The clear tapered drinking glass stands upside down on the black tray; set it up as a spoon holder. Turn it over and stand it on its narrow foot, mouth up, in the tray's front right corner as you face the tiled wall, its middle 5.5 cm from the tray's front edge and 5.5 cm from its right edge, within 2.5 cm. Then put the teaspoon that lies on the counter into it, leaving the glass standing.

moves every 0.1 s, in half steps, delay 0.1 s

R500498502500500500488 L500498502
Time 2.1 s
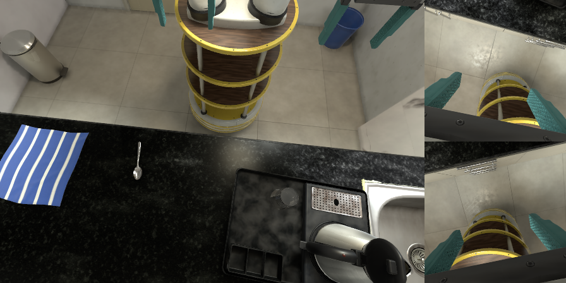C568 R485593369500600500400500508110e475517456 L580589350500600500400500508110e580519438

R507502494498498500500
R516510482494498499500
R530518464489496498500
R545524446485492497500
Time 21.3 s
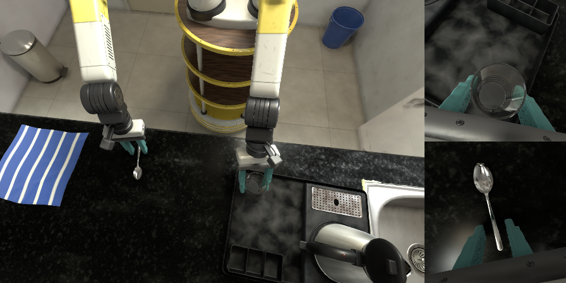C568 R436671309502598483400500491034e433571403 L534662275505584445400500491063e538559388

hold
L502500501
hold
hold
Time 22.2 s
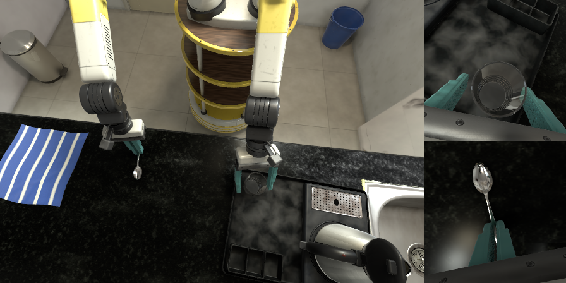C568 R437670309503599484400501491007e433571403 L534661275505583445400500491088e538558389

R532422496510516483500 L504434557500504500500
R546416495511520479500 L505428571498506500500
R556424493515522476500 L509426578498510500500
R562436491517524475500 L514430583498512500500
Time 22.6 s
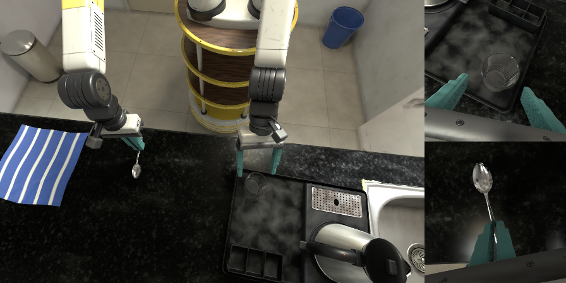C568 R443654307513599490401513503007e435570402 L534647287503583444400500494088e540544400

R564446491515524476500 L517436586496514499522
R566454490515524476500 L519444588496516499500
R567458490514524474500 L519452588496518501500
R569464487514524474500 L518462576496516501500
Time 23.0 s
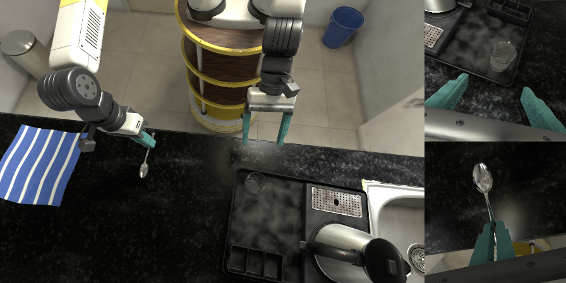C568 R457642305530595498408530524007e442574395 L538633306497581441400500505088e550528418

R569466487515522476500 L516470564498514499500
R569468489515522476500 L512480549498510499500
R569468489514524474500 L510488533498508500500
R569470487514524474500 L506494517
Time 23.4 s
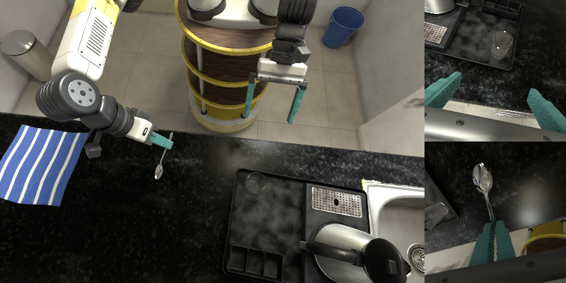C568 R472635302548588501421542543007e449579389 L541627320491579439401500515110e561521432

R569472487514524474500
R568472485514524474500
R567474486515524476500
R567476488515524476500
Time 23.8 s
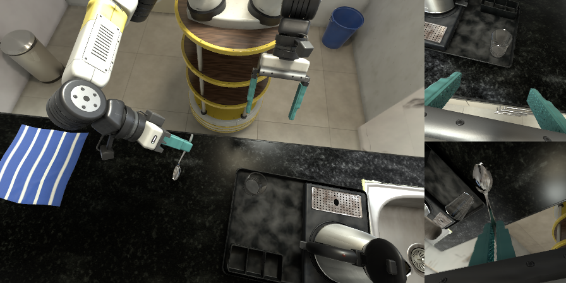C568 R487628298564577500440550562007e453583385 L542626321490579439401500517110e563520433

R567474488514524474500e493514498
R567474486514524474500
R567478486514524474500
R568480485514524474500 L501498504
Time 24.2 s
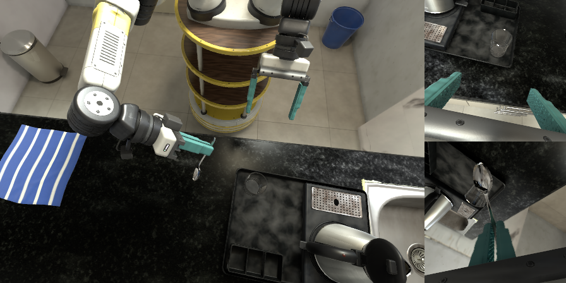C568 R501623294577563496462551577007e452585385 L542626321490579439401500517110e563520433

R566482484514524474500
R568484483514524474500
R572486483515524476500
R575490480515524476500
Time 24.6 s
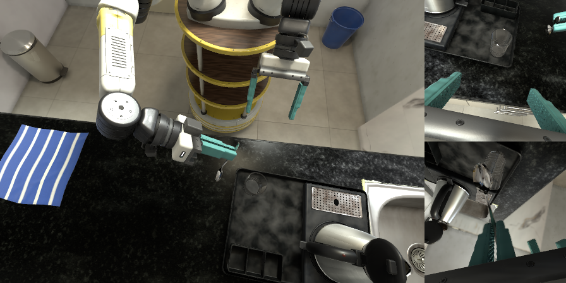C568 R516619290587548488487546588007e449585387 L542626322490579439401500517110e563520433

R575494480515524476500
R570500483513522476500
R562502485510520481500
R547504489507514486500
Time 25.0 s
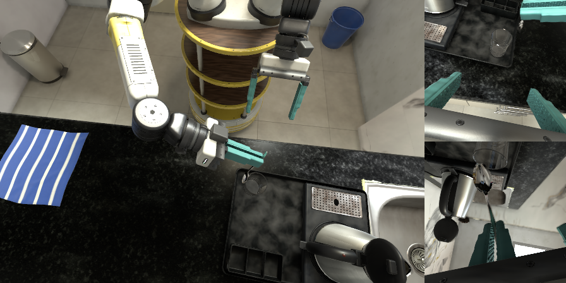C568 R533618285591534477510536593007e449586386 L542626322490579439401500517110e563520433

R533502492504510491500 L500498502
R517500496503506495500
hold
hold
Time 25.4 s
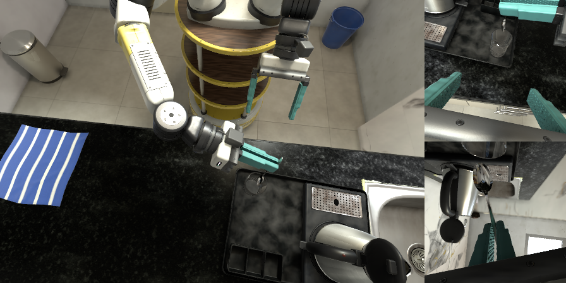C568 R540619283591528471520531593007e449588386 L542626321490579439401500517110e563520433

hold
hold
hold
R499500504 L499498502
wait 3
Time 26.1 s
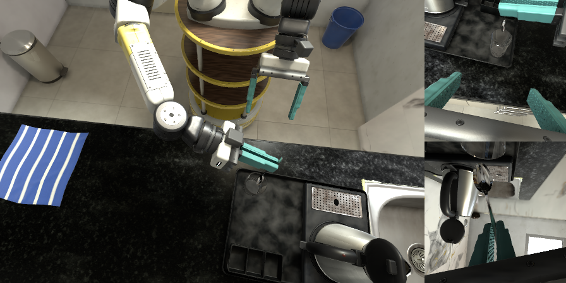C568 R540619283591528471520531593007e449588386 L541626321490579439401500517110e563520433

R500512502e501520494
R500528502
R499544502
R499552502
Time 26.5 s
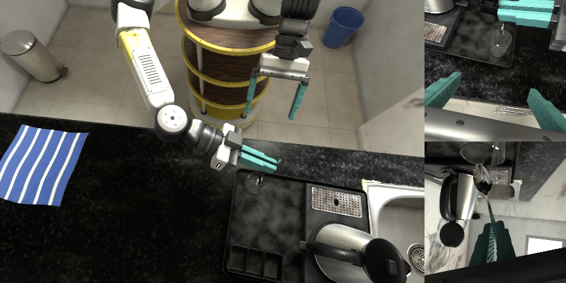C568 R540624283591528471520531593007e448590385 L541626321490579439401500517110e563520433

R499556502
R499552502
R498544500
R498538500
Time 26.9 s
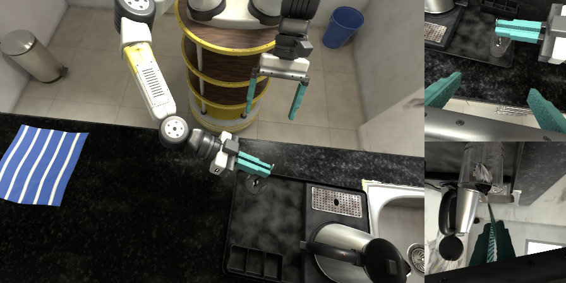C568 R539636283591528471520531593007e447598384 L541626321490579439401500517110e563520433

R500532500
R500526500498500500500
R500518500
R498512500
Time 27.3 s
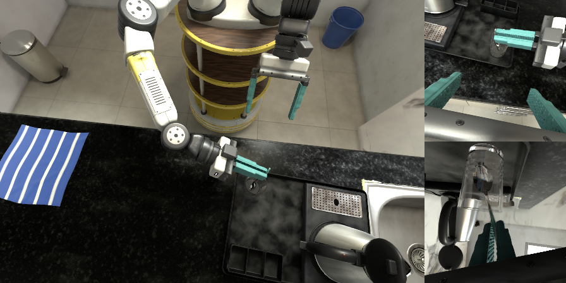C568 R539643282591528471520531593007e448603383 L541626321490579439401500517110e563520433

hold
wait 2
R501498504500500500525
hold
hold
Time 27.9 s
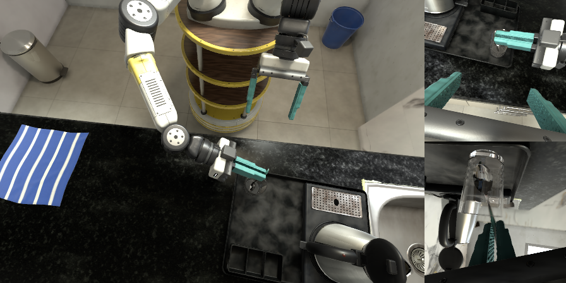C568 R539644282591528471520531593007e448604383 L541626321490579439401500517110e563520433

hold
hold
hold
R495494505
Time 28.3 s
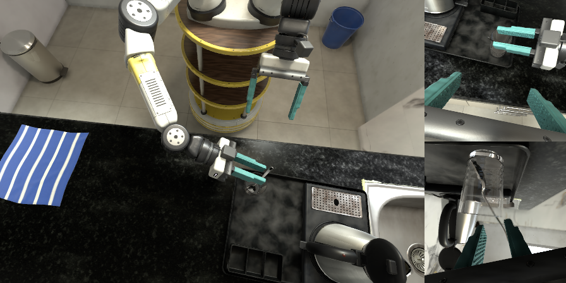C568 R539644282591528471520531593032e448604383 L541626321490579439401500517110e563520433

R480488509
R461478516
R441466527
R430458535500498500540e446476534
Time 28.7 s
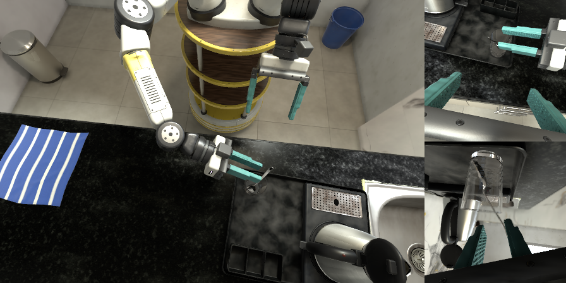C568 R534642284591528471520531593032e444602385 L541626321490579439401500517110e563520433

R426456543500498500540 L499498504
R434458543500500500540
R448462539500500500540
R463472534500498500540 L502500501
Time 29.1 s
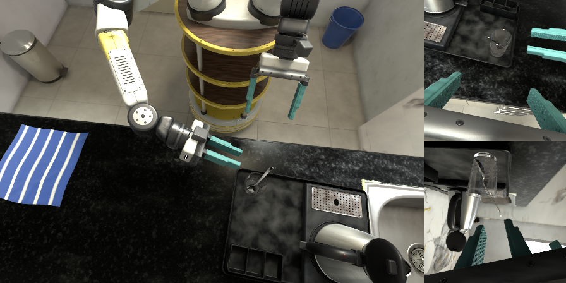C568 R519633292591528470520531593040e431594395 L541626322490579439401500517110e563520433

R473480525500498500540
R485486516500500500538
hold
R501496504
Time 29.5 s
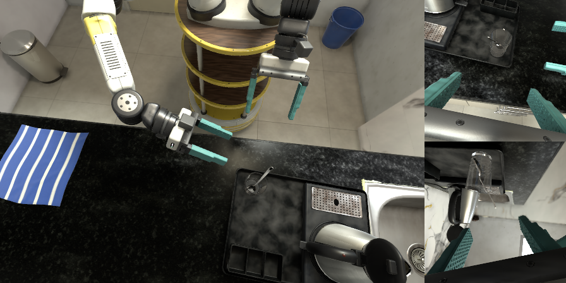C568 R512628297591528471520531593089e426590400 L541626321490579439401500517110e563520433

hold
hold
hold
hold
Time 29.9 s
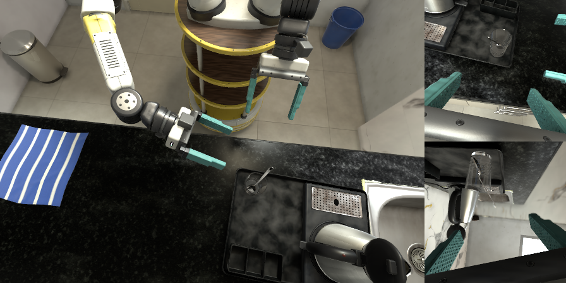C568 R512628297591528471520531593110e426589400 L541626321490579439401500517110e563520433

hold
hold
hold
hold
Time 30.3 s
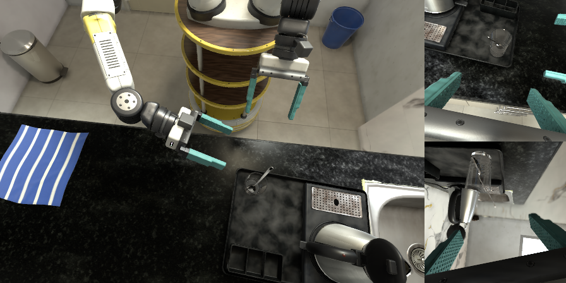C568 R512628297591528471520531593110e426589400 L541626322490579439401500517110e563520433

hold
hold
R502498501
done
